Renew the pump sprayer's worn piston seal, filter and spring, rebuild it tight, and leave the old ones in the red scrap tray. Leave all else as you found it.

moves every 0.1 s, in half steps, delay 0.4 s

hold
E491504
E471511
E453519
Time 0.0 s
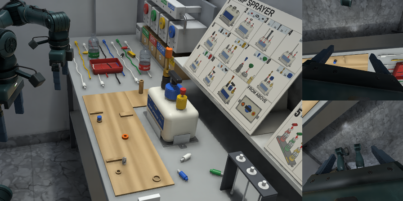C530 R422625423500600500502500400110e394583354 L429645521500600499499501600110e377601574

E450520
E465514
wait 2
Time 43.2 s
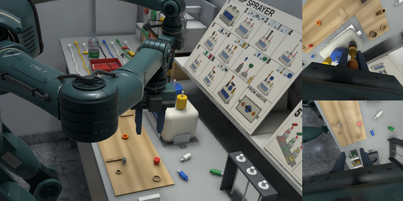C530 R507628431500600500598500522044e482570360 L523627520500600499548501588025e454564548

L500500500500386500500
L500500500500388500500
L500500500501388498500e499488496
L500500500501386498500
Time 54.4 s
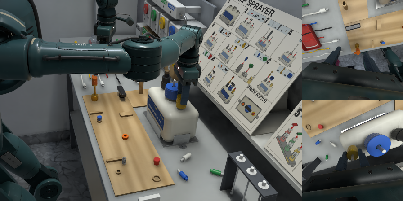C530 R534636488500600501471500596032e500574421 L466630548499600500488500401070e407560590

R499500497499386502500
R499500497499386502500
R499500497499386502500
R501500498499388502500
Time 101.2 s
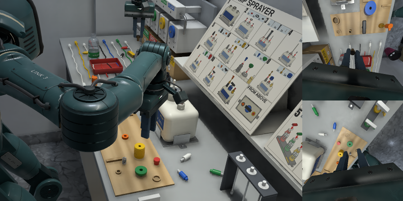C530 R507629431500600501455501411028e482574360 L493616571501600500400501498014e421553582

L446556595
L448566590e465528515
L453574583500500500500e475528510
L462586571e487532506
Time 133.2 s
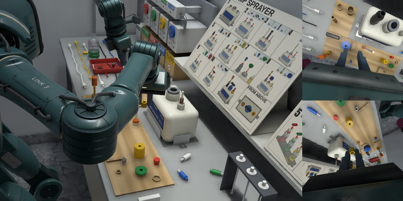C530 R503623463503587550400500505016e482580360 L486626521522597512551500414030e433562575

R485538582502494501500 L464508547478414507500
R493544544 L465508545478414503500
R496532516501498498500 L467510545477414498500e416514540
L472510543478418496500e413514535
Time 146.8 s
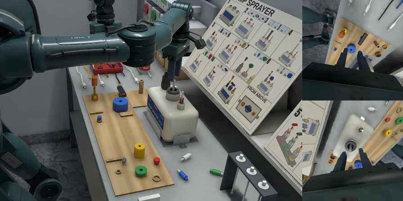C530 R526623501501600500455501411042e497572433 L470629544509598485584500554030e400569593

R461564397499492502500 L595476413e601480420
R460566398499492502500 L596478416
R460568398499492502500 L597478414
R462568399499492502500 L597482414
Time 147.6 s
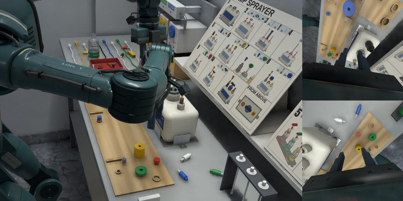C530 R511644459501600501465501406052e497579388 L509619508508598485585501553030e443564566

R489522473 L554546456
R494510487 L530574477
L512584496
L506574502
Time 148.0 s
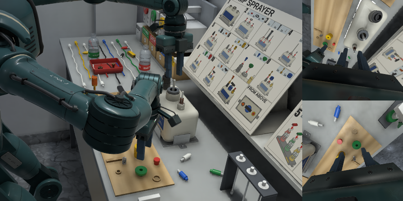C530 R505656441500600501469501405052e489583371 L528620491508599485585501553030e457565539

L503550503
hold
hold
hold
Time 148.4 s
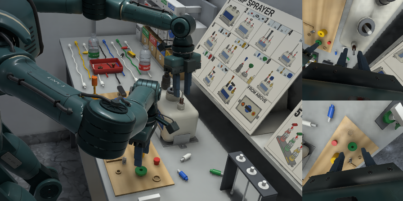C530 R504658439500600501470501405052e487584368 L534634486508598485584501554030e460574524

L500500500
hold
L502500501
L502500501500500500479
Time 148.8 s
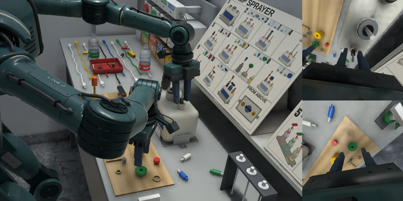C530 R504658439500600501470500405052e487584368 L534639487509598485584501554030e460578524

hold
hold
hold
hold
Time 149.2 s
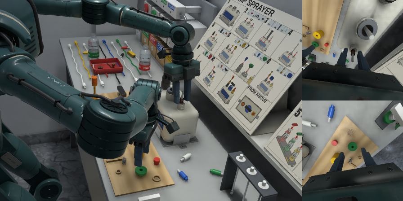C530 R504658439500600501470500405052e487584368 L534639487509598485584500554030e460578524

hold
R500506500 L502496501500500500497
R500528500 L500476500
R500548500 L500454500
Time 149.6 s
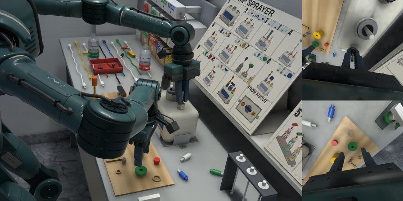C530 R504658439500600501470500405052e487584368 L534639487509598485584500554012e460578523

R500556500 L500438500
R500548500501500498477 L497432503500498500500e498460510
R500528500 L486432522500494500500e493450542
L472438547500488500500e487456576
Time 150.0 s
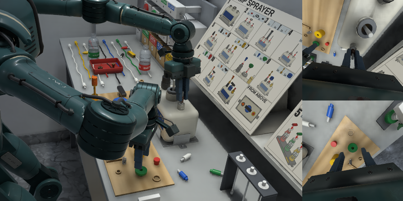C530 R504662439500600500470500405052e487585368 L535635487509598485584500554012e460577523

R499500502 L457452578500478500500e473466611
L445466599500472500500e458472627
L437480609499470502500e446478625
L437488611499470502500e438484614
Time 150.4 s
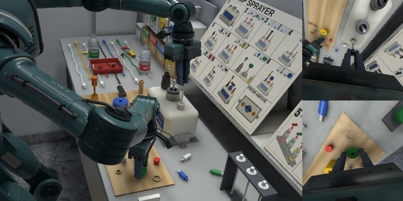C530 R505670439500600501470501405038e488589370 L533621490510598485583500556012e460568528

L437494611499468502500e430490605
R500492500 L434498612499468502500e425496596
R503468503 L436502613499468502500e419500588
R506442513 L436506613499468502500e416504578
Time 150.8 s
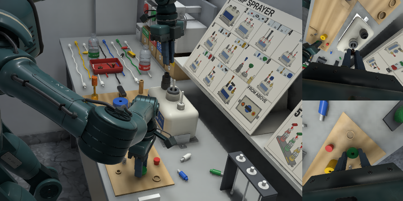C530 R504670439500600501470501405035e488589370 L521614510513598488570500572012e451562553

R515418535 L437510611499470502500e414504569
R525406560 L437512611502470501500
R532406577 L437516611502468501500
R537412586e540464578 L437520611499468502500
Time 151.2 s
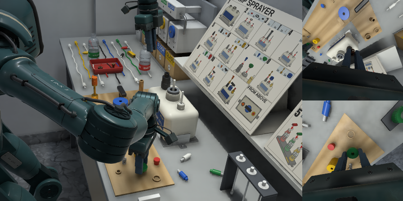C530 R505665440500600501470501405035e488588370 L507614534516598490551500586012e435560574

R540418591 L437524609499470502500
R541422593 L438528607500470500500
R541426598 L439534605500470500500e417518523
R542430600 L439540605500472500500e426514516
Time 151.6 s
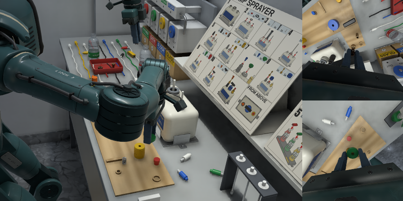C530 R510646453500600501470501405035e493582378 L493616558517598495530500595012e416562587

R544436603 L441546604500472500500
R546444604 L443554600499472502500
R547458606 L445566595499474502500
R543476598 L450578586502476501500
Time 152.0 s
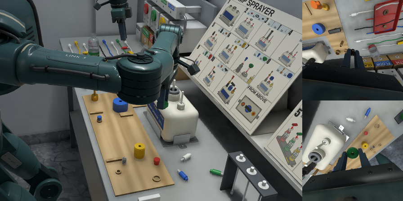C530 R517631471500600501470500405035e500574397 L481622578518598498510500599012e397567594

R531506568 L460594571502480501500
R517528536 L471600551500484500500
R509526512 L484588526
L495564509e513508500
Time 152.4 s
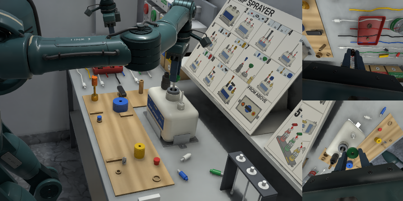C530 R527619493499600500470500405035e499569423 L468634599517598501490501599012e384571595

L499532502
hold
L500500500
hold
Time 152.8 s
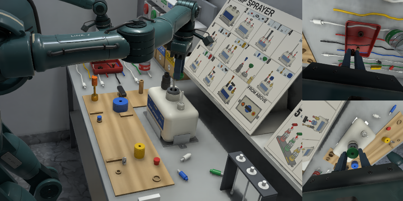C530 R531622503500600501470500405035e496570436 L461654611517599503479501598012e382576595

hold
R497502501
R494504504
R492504504
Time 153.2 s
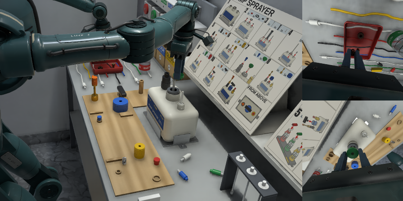C530 R531622503500600501470501405035e496570436 L461658611517599503479501598012e383576595

R492502504
R494502504
R494504504
R495508502
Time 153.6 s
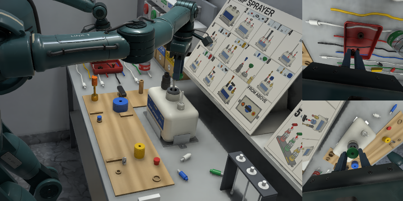C530 R530622504500600501470501405035e496570436 L461658611517599503479501598012e383576595

R498510499
R501510498
R500510500
R500512500
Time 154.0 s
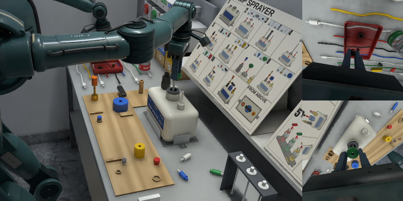C530 R528623505500600501470501405035e496571436 L461658611517598503479501598012e383576595

R500512500
R500510500
R500510500
R500510500
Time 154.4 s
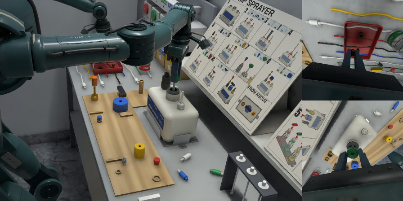C530 R528625504500600501470501405035e496572436 L461658611517598503479501598012e383576595

R500510500
R500512500
R500512500
R500510500
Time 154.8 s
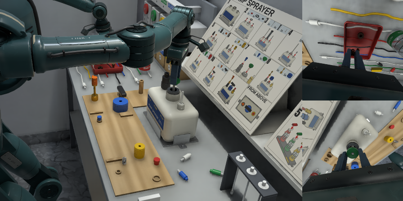C530 R528628504500600501470501405035e496573436 L461658611517598503479501598012e383576595

R500510500
R500510500
R500510500
R500510500
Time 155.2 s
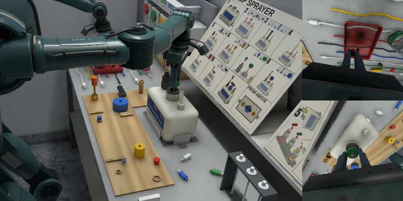C530 R528630504500600501470501405035e496574436 L461658611517598503479501598012e383576595

R500512500
R500512500
R500512500
R500512500
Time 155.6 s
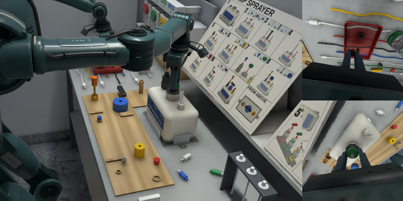C530 R528632504500600501470501405035e496575436 L461658611517598503479501598012e383576595

R500510500
hold
hold
L502506501
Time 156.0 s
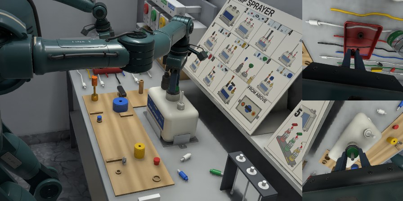C530 R528635504500600501470501405035e496577436 L461658611517599503479501598012e383576595

L501528503
L501552504
R502504501 L499564504
R502500501 L499560502
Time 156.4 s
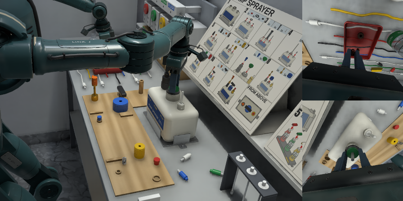C530 R528635504500600501470501405035e496577436 L461658611517598503479501598012e383576595

L500536500
R502500501500500500517 L502512501501500498518
hold
hold
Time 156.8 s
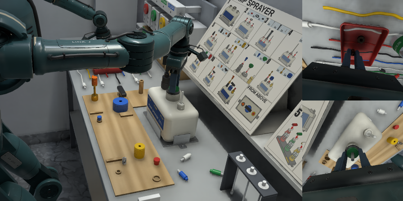C530 R528635504500600501470501405035e496577436 L461669612517599503479501598012e386579595

hold
R500496500 L500494500
R498470499 L498470499
R496444494500502500478 L498440499
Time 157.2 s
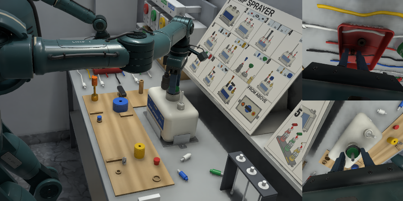C530 R529635505500600501470501405052e496577437 L461672612518598503479501598028e388581595

R484438475500508500500 L500406500
R468450452500512500500 L501386496499500502503
R452482427500518500500 L500378481
R440516413500524500500 L501382462
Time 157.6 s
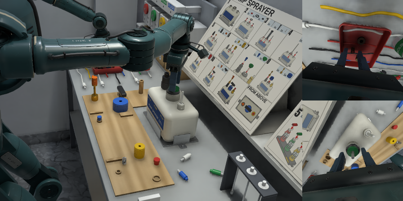C530 R529631504500600501470501405051e496576436 L461667612518598503479501598030e386580595

R435544409499526502500 L500400436501500504500e486474497
R434556410499524502500 L502422411e501476498
R438564412499524502500 L503452391498500506500
R439568414499524502500 L502476377497500508500
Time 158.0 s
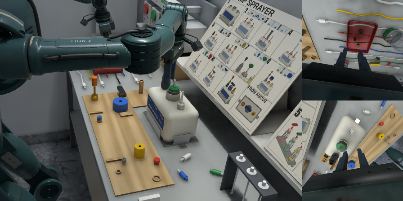C530 R522623495501600501462501408030e500571423 L461646610517598503479501598033e380575595

R441570417499522502500 L503496374499500508500
R443572418499520502500 L503512374500500506500
R444572420499520502500e473526427 L504524376498500506500e561492496
R446570425500520500500e472522435 L504530378498500506500e572490494
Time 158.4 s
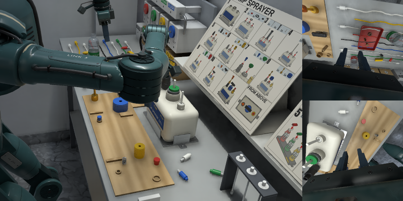C530 R508635473501600501444501417030e500576401 L462628589514599503479500598033e379570595

R458558440500516500500 L504536378498500506500
R471540458499512502500 L503540380498500506500
R484520479 L504544382498500506500
L503548384
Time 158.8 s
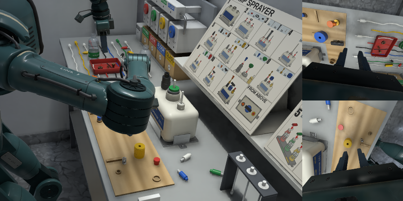C530 R496651456501600501431501427030e495582383 L463631563510600503478499598033e389569595

L503552384497500503500e602520452
Re501498503 L503552386498500506500e601522443
L504554389e595534437
L503554397499500504500e585540431
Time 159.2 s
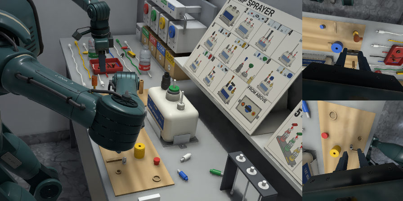C530 R490658448500600501426500432030e491585375 L464640537505600502478499598033e408570591

R500500500 L503544416e565532438
L501532439497500501500
L501516468
L501506492
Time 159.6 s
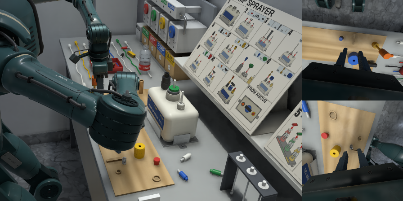C530 R490658448500600500426500432030e491585375 L464652512502600501478500598033e430576579

L500500500
hold
L500504500
L503526503
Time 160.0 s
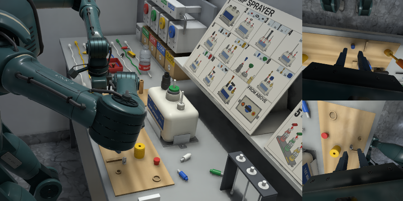C530 R490658448500600500426500432030e491585375 L465657501501600500478500598033e440581569

L502550507
L502558505
L501552503500500500476
L500532500
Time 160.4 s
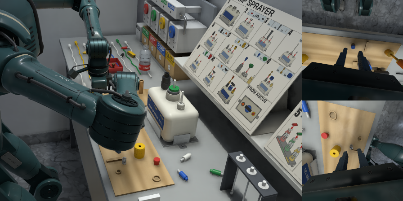C530 R490658448500600500426500432030e491585375 L465658501501600500478501598033e440581569

L500510500
hold
hold
hold
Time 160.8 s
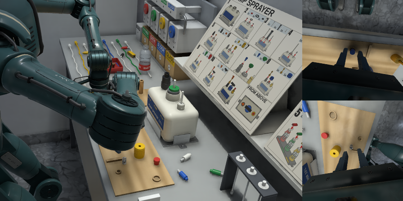C530 R490658448500600500426500432030e491585375 L465670502500600500478500598027e440588568

L500496500
L500474500
L506446502
L525422507e504448506
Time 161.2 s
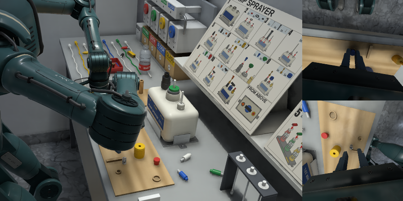C530 R490658448500600500426500432030e491585375 L465670502501600500478500598014e440589568

L547408513
L566404517
L577410521
L585416524
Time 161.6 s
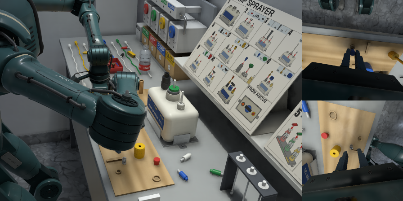C530 R490658448500600500426500432030e491585375 L466662503501600500478500598015e440586569

L589420526
L592426527500500500500e517464476
L596430528e522466468
L601436528500500500500e528474457
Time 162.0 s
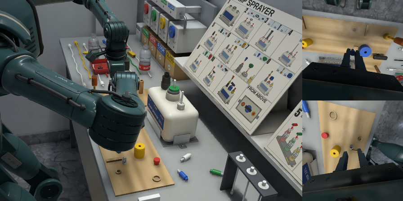C530 R490658448500600500426500432030e491585375 L481642507501600500478500598015e441574570

L602444528e534482446
L602458528e535488438
L596476528
L567508520
